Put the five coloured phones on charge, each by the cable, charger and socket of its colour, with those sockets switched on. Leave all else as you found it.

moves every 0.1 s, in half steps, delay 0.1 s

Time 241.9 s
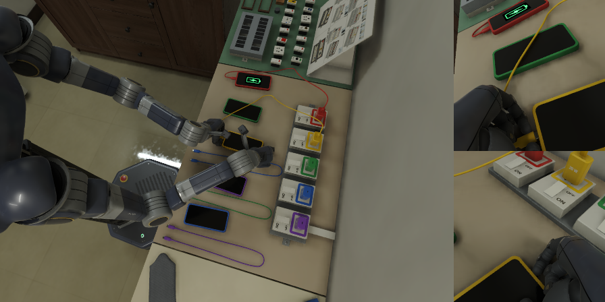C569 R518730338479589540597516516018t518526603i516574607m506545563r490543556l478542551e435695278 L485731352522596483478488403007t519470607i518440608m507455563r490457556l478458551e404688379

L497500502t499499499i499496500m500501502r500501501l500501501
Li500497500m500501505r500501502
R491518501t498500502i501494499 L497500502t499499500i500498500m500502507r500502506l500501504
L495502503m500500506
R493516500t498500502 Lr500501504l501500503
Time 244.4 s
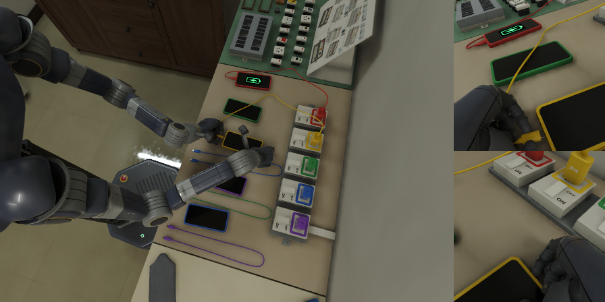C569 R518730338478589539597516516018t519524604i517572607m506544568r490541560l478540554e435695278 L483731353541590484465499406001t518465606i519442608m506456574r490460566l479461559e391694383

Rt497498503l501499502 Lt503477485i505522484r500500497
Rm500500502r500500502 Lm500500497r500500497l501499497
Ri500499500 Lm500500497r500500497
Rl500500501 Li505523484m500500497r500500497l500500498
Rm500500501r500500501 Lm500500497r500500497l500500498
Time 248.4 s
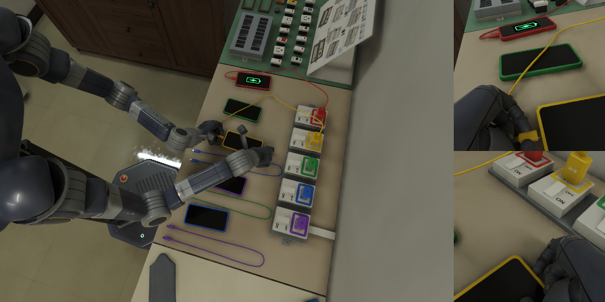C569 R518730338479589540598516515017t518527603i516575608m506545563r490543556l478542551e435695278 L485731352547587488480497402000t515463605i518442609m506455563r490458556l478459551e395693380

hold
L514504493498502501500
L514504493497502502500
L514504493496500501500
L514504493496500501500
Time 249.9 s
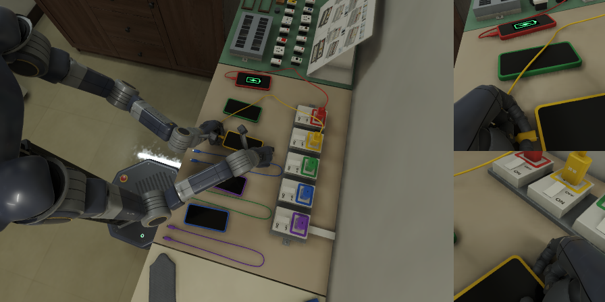C569 R518730338480589540598515515017t518527603i516575608m506545563r490543556l478542551e435695278 L485731352545589487481495402000t514462604i518442608m506455563r490458556l478459551e396692380

hold
L513502491498502501500
L514502493497502502500
L514502493496502501500
L514504493494500499500
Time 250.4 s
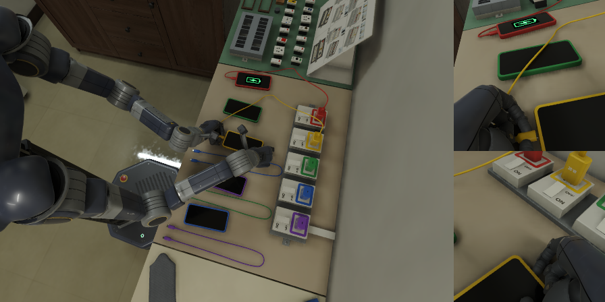C569 R518730338479589540598516515017t518527603i516575608m506545563r490543556l478542551e435695278 L485731352543589486481494402000t514462605i518442608m506455563r490458556l478459551e397692380

L513504494497500499500
L513502494501504502500
hold
L513502494501504502500
L513502494500502500500
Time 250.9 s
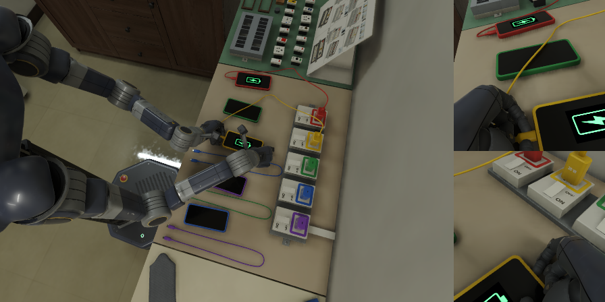C569 R518730338479589540598516515017t518527604i516575608m506545563r490543556l478542551e435695278 L486731352542590486481494402000t514462605i518442608m506455563r490458556l478459551e398691379

Ri502491498 L512502492496500498500
hold
hold
hold
L511502495t507480488i505522484r500499500
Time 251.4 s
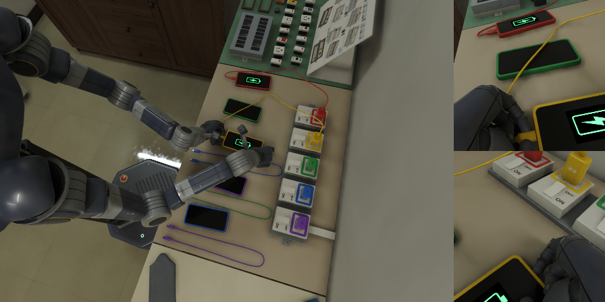C569 R518730338480589540598516515017t518527603i516575608m506545563r490543556l478542551e435695278 L486731352542590486481493402000t514462605i518442608m506455563r490458556l478459551e398691379

R485522506 L509502496t505491495i502512492m500501505r500501502l501501502
R486520505t498498502i501493498m500500502r500499502l500499501 L506502498t504503502i500499498m500502508r500501505l501501505
R490520502t498495502i500496499m500499507r500498506l501499503 L504502499t504508502i500494500m500500507r500502509l501502508
R494516502t498493503i500499500m500499507l501497506 L501500502t504509502i499493500m500500504r500501508
R497508499t498493503m500500506l501498507 Lt503508501i499493501m500500502
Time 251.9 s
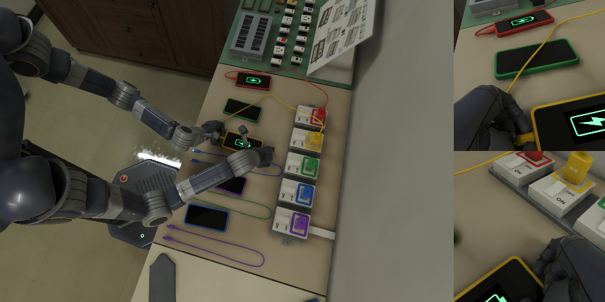C569 R518730338479589540597516516018t518525603i516573607m506544567r490541559l479541553e435695278 L486731352542589485480493402004t516467606i518439607m506456570r490460563l479461557e397691379

R500498500t497493503m500500506r500500502 L498498501t503506501i499494501m500500502r500500503l500500501
R504486499t498500502i500496500r500500504l500500503 L497496502m500500502
R508464497500498500500t499503501i500495500 L492488503m500500502e501498509
R505444489502494499500t501504500i501495500e523488491 L488476504t500501500i500499500m500500502r499500500
R486440473501484497500t501504500i501495500 L483460504t499493498i501507498m500500499r500500498l500500499
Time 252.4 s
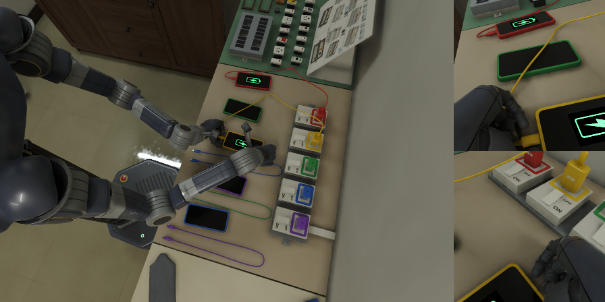C569 R520725337477589539597517518018t516523607i517570608m506544574r490540565l479539559e438694278 L485729352542589485480493402014t519474607i517432608m506457573r490460567l479461559e397692381

R468442457501472497500 L481450504500504500500t499497500i500502500m500500501r500500499l500500501
R445456441502460496500 L483448500502516499500t500493497i501507497m500500499r500500498l500500499
R429468430504450495500t500502500 L485454496502526499500t500501501i500499501m500500502r500500501l500500501
R422480425504446495500t500502500 L486466490500540500500m500500501r500500501
R419486422505446497500t500501500 L486478487500552500500r500500501
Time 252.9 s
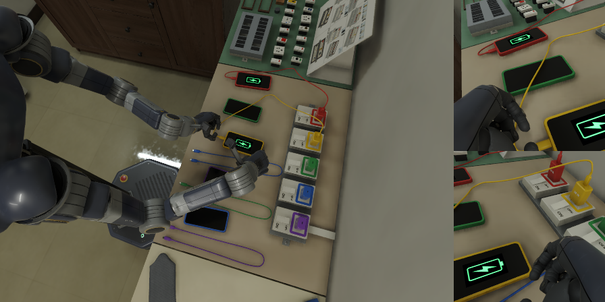C569 R507713322469590531586512550012t517527607i518566608m506544574r490541566l479539559e435695272 L481717352540589479466493406007t518469605i518437607m506457574r490460566l479461559e394692383

R416492422505444497500t500503498i500495498m500500499r500500499l500500499 L485484486502558499500e455514524
R416494422505444497500t501501500i500499500m499500500r500500501l500500501 L484486484502560499500e457510522
R416494422506446498500m500500501l500500501 L483488483502560499500e462508519
R422492425504448499500t500499501m500500501r500500501l500500501 L483492483501558497500e468506517
R438494438504456499500e494498463 L487494485501548497500e480504514
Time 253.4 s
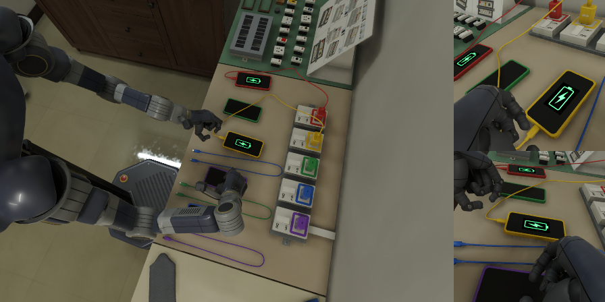C569 R482710298460590516547506588010t518529607i518564608m506543575r490540566l478539560e426698266 L476713346522589461418495443010t518471607i518435608m506457574r490460567l479461560e381696390

R454494454503466501500e492490435 L489496488500536500500
R461496461501474502500e489484425 L490498490500528500500
R461496464503476501500e486482424 L492498491500528500500
R452494455504470499500e482474415 L489498488500538500500
R441490446506462501500e479462403 L486496483502548499500
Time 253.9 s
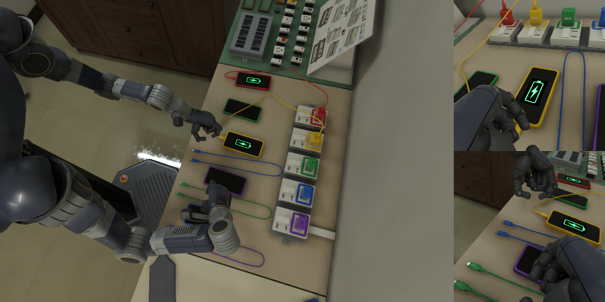C569 R472709287458590507523503597010t517529607i518564608m506543575r490540566l478539560e423695251 L474712343510589456405495469010t518471607i518435608m506457574r490460567l479461560e379696392

R444492451504466502500e481460416 L485496481501556497500
R462494466501476502500e487470443 L484496480499560498500
R479496483501486502500e496482469 L482496478499560498500
L482496478499560498500
R497500499 L482494478499562498500
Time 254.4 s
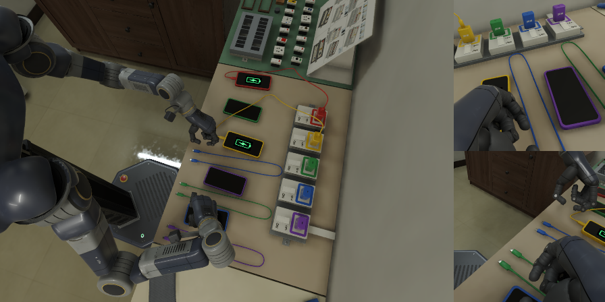C569 R461707277456590500500500600010t517528607i518564608m506543575r490540566l478539560e418687233 L469711337487590458403497523010t518471607i518435608m506457574r490460567l479461560e384691401

L481494476499562498500
L482494474499560498500
L482494474499560498500
L481494476499560498500
L481494476499560498500
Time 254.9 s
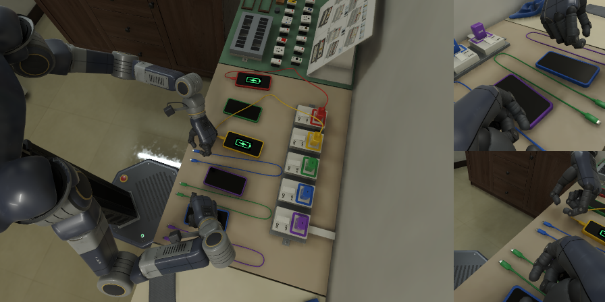C569 R461707277456590500500500600010t517528607i518564608m506543575r490540566l478539560e418687233 L463710330465590473436498577010t518471607i518435608m506457574r490460567l479461560e401680404

L480494475499560498500
L480492475497560499500
L481492476497558499500
L482494478499552498500e551462465
L486494483499540498500
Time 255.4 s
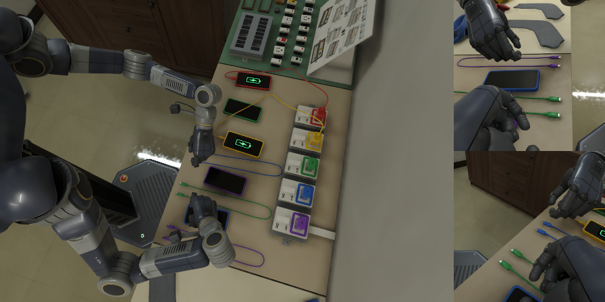C569 R461707277456590500500500600010t517528607i518564608m506543575r490540566l478539560e418687233 L458708324456590494487500599010t518471607i518435608m506457574r490460567l479461560e416670395

L489496491499526498500
L492496496500514500500
hold
hold
hold
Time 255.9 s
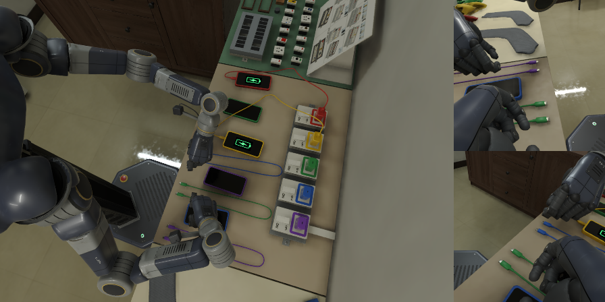C569 R461707277456590500500500600010t517528607i518564608m506543575r490540566l478539560e418687233 L457707323456590500500500600010t518471607i518435608m506457574r490460567l479461560e420668392

hold
hold
R498498501 L496502501
hold
R498500501
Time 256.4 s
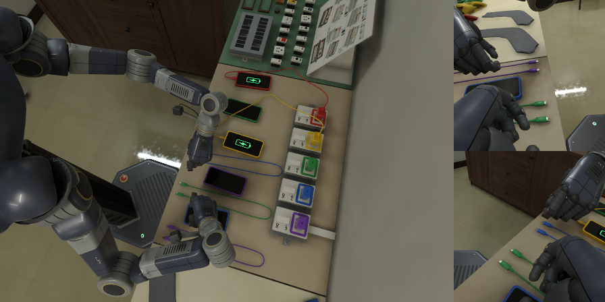C569 R461707277456590500500500600010t517528607i518564608m506543575r490540566l478539560e418687233 L457708323456590500500500600010t518471607i518435608m506457574r490460567l479461560e419668392

R498500501
hold
B500500498
B502503489
B505508472
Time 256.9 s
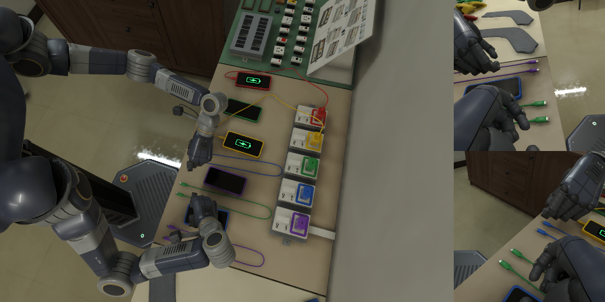C569 R461708277456590500500500600010t517528607i518564608m506543575r490540566l478539560e418687233 L457708322456590500501500600010t518471607i518435608m506457574r490460567l479461560e420668392

B508513455
B510516444
L498498504 B512517440
B511516442
B509513451
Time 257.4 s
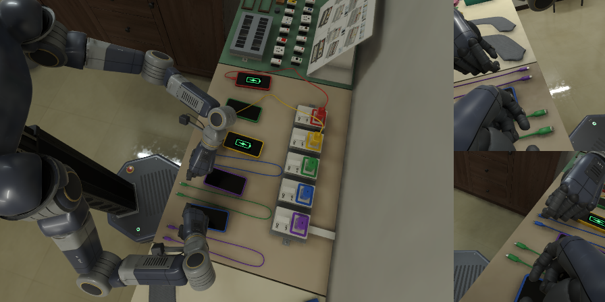C569 R454707268457590508519500598010t517528607i518564608m506543575r490540566l478539560e405687233 L459708314457590508520500598010t518471607i518435608m506457574r490460567l479461560e434668390

B506509465
B503505483
hold
hold
hold
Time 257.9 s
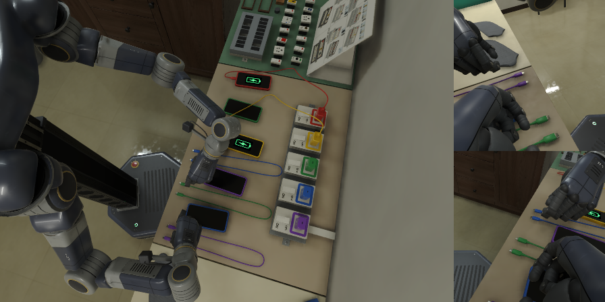C569 R450708265457590512528500596010t517528607i518564608m506543575r490540566l478539560e396687235 L459708310458590512528500596010t518471607i518435608m506457574r490460567l479461560e443668387

hold
hold
R497510507e495496493 L499512498
R495524513e488492489 L500528493
R494540519e482490488 L500550486
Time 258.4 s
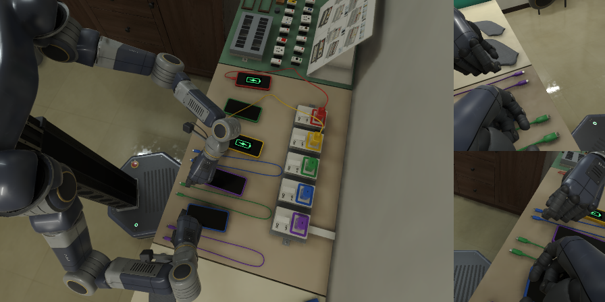C569 R450709266457590512528500596010t517528607i518564608m506543575r490540566l478539560e396687234 L459710309458590512528500596010t518471607i518435608m506457574r490460567l479461560e442668387

R495552525e482490488 L499562481
R496546522e486490487 L499554484
R496530515e492496496 L500536490
R496514508e496502501 L499516496
hold
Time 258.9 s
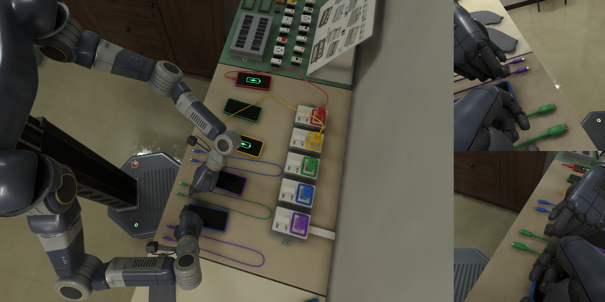C569 R449720270457590512528500596010t517528607i518565608m506543575r490540566l478539560e392685231 L459723305458590512528500596010t518471607i518435608m506457574r490460567l479461560e441670380

R498498501499500498500
L498498504
R498498501
hold
hold
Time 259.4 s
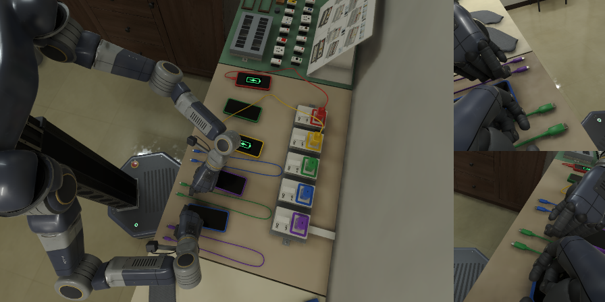C569 R450721270458590512528500596010t517528607i518565608m506543575r490540566l478539560e392685232 L459723305458590512528500596010t518471607i518435608m506457574r490460567l479461560e441671380

hold
hold
L498498501
hold
hold
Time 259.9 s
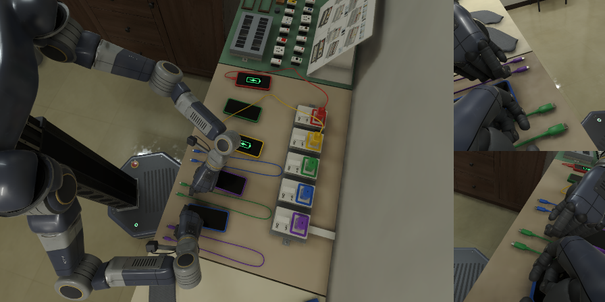C569 R449721270458590512528500596010t517528607i518565608m506543575r490540566l478539560e392685232 L459723305458590512528500596010t518471607i518435608m506457574r490460567l479461560e441671380

L490502500
L480506499
L466514500
L457520501
L461524500
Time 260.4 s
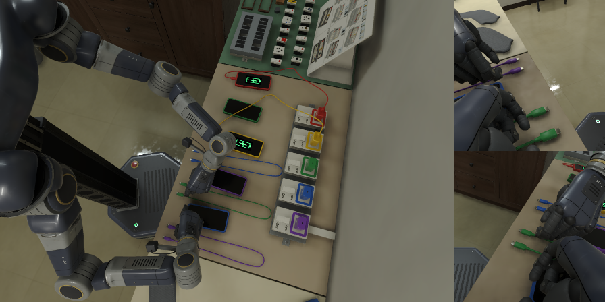C569 R450721270458590512528500596010t517528607i518564608m506543575r490540566l478539560e392685232 L454725305458590512528500596010t518471607i518435608m506457574r490460567l479461560e439673382

L474524501
L486520500
L494518502
L497514502
L497514502502500499500i499499500
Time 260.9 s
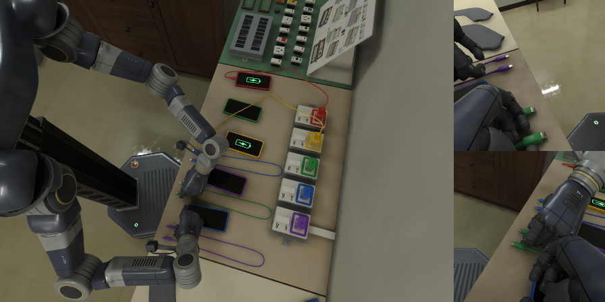C569 R449721270458590512528500596010t517528607i518565608m506543575r490540566l478539560e392685232 L450730304458590511528501596010t518471607i518436607m506457574r490460567l479461560e435677383

Lt500495500i500504501
hold
hold
Lt500497500i500504501
Li500503501
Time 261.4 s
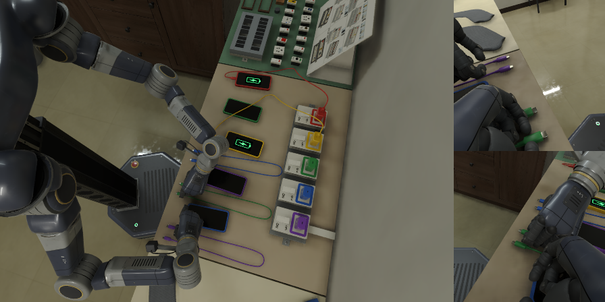C569 R449721270458590512528500596010t517528607i518565608m506543575r490540566l478539560e392685232 L450731304458590511528502596002t518466607i519441607m506457574r490460567l479461560e435677383

Lt500502499i499498501
Lt500494496i501507496m500500498r500500498l500500498
Lt501485491i503515490m500500497r500500497l501500497
Lt502478487i504520486m500500497
Lm500500497r500500497l501499497
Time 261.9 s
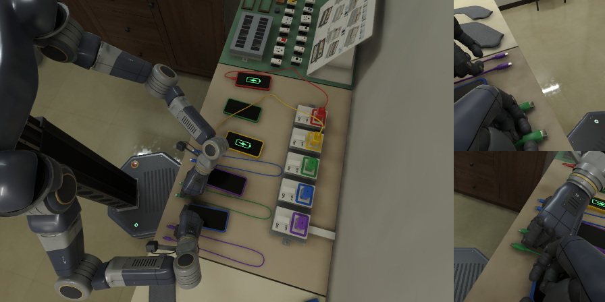C569 R449721270458590512528500596010t517528607i518565608m506543575r490540566l478539560e392685232 L450732304458590512528500596001t518465605i519442607m506457572r490460564l479461557e435677383

Lt502477486i505522485m500500497r500500497
Lm500500497l501500498
Lm500500497r500500497l500500498
hold
Li505522483m500500497r500500497l500500498
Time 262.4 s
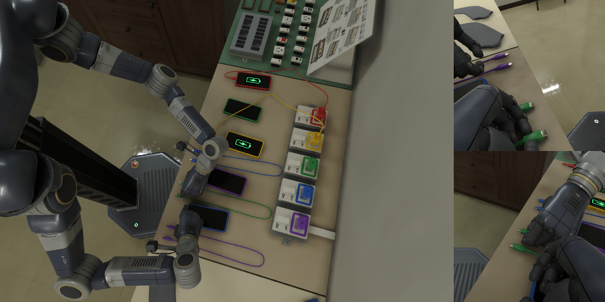C569 R449721270458590512528500596010t517528607i518564608m506543575r490540566l478539560e392685232 L450731304458590512528500596001t518465606i519443608m506457568r490460560l479460554e435677383

hold
L497504502m500500497r500499498l500499498
L497502502
L497496502
L497490502m500499499r500499499l500499499
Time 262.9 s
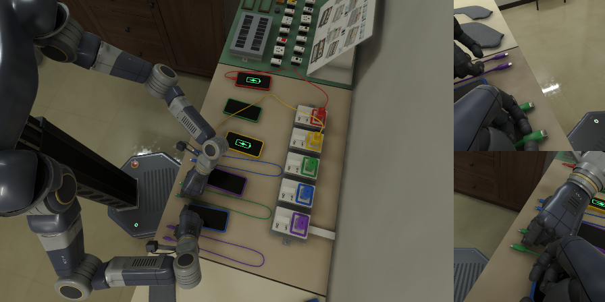C569 R449721270458590512528500596010t517528607i518564608m506543575r490540566l478539560e392685232 L450731304458590512528500596001t518465606i519443608m506457564r490459558l478459552e435677383

L497480502t502479487i505521484
L499470503t501483490i504517487m500499498r499499498l500499499
R500500507 L500462507t500487493i503514490m500499498l500499498e511488512
R501500516 L501456516t500490495i503511492r499499498l500499499e511486519
R506502533 L507460534m500499500r500498499
